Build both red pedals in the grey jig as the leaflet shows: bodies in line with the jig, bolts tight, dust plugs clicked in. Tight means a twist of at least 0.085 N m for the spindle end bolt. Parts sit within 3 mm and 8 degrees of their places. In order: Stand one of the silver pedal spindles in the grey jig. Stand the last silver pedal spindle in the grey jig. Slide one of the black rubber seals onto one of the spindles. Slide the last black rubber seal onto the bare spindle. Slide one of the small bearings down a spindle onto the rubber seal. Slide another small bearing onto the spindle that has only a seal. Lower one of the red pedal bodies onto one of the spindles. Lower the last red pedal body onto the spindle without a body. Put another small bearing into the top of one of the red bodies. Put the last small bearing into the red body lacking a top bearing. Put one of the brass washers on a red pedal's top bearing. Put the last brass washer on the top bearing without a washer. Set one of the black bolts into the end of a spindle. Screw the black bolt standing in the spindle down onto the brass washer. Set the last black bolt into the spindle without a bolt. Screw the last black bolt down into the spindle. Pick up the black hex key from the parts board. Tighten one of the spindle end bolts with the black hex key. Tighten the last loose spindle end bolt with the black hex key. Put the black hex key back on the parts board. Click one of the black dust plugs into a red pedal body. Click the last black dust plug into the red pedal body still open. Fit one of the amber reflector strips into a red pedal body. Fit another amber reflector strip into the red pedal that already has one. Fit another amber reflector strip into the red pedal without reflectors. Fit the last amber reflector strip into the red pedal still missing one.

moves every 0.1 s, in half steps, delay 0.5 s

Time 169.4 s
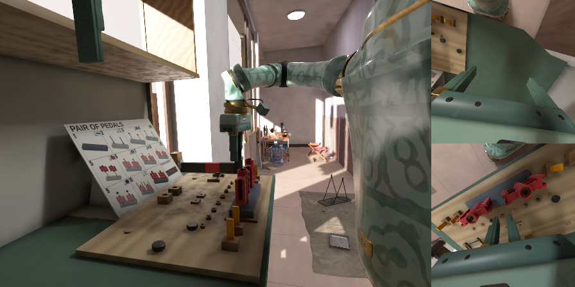C508 R514538414497600502457501410016e563471463 L467489290499600500475500403110e503455229

R489528597517414506500
R489530597519418507500
R489532597520424506500
R488534594518430504500
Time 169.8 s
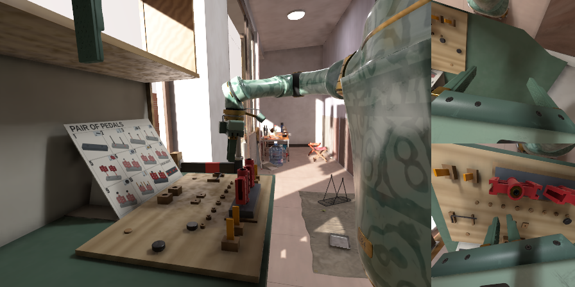C508 R512543435490599503518505402016e578480468 L467489290499600500475500403110e503455229

R485538588516440505500
R486542576514452504500
R488538549511470502500
R491528522506486501500
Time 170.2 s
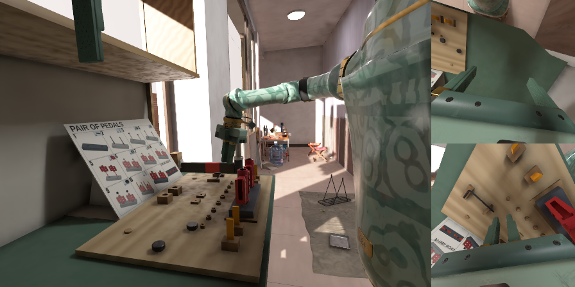C508 R509550456483598506572517433016e587485469 L467489290499600500475500403110e503455229

R494514506
hold
R500500500
hold
